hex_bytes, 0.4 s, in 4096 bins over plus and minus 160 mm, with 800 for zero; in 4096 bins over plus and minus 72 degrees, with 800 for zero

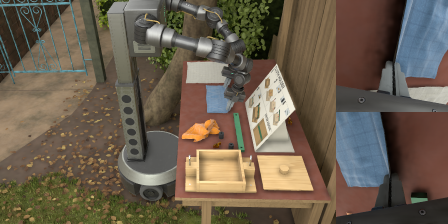R 289 1148 1567, -30 95 2, 95 30 -6, 2. L 307 1147 1808, -30 95 2, -95 -30 6, 2. Base. Camera 1968, -3 59 80, 100 5 0

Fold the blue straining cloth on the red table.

7FB82F7E0809800800BA38067D17DF7FB7FC7FFC0F800800800
